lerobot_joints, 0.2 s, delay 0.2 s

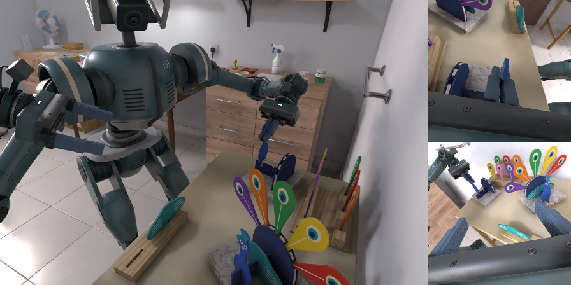R joints 14 47 38 136 -70 91 -3, 328 -246 284, 49 78 -38, 82 -56 -9, 110. L joints 38 62 -28 112 -65 74 -49, 417 182 150, 6 -81 -58, -100 -8 1, 4. Torso joints 268. Base. Camera 797 -423 506, -61 63 -47, 71 70 1
{"right_j1.pos": 14.5, "right_j2.pos": 46.5, "right_j3.pos": 37.9, "right_j4.pos": 136.3, "right_j5.pos": -70.2, "right_j6.pos": 90.6, "right_j7.pos": -3.3, "right_grip.pos": 100, "left_j1.pos": 38.0, "left_j2.pos": 61.5, "left_j3.pos": -27.8, "left_j4.pos": 111.9, "left_j5.pos": -65.0, "left_j6.pos": 73.5, "left_j7.pos": -48.7, "left_grip.pos": 3, "t1.pos": 267.9, "forward.pos": 0.0, "left.pos": 0.0, "turn_left.pos": 0.0}

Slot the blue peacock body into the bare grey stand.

{"right_j1.pos": 14.5, "right_j2.pos": 46.5, "right_j3.pos": 37.9, "right_j4.pos": 136.3, "right_j5.pos": -70.2, "right_j6.pos": 90.6, "right_j7.pos": -3.3, "right_grip.pos": 100, "left_j1.pos": 36.6, "left_j2.pos": 61.4, "left_j3.pos": -28.0, "left_j4.pos": 111.6, "left_j5.pos": -65.5, "left_j6.pos": 72.8, "left_j7.pos": -50.1, "left_grip.pos": 0, "t1.pos": 267.9, "forward.pos": -0.2, "left.pos": -0.2, "turn_left.pos": 0.0}
